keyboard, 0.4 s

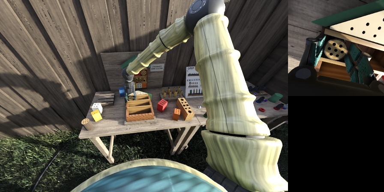R -113 569 605, 0 100 -1, 99 0 12, 57. Base. Camera 669, 0 67 74, 100 0 0

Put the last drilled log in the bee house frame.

> a29 r31 s21 e1 z3
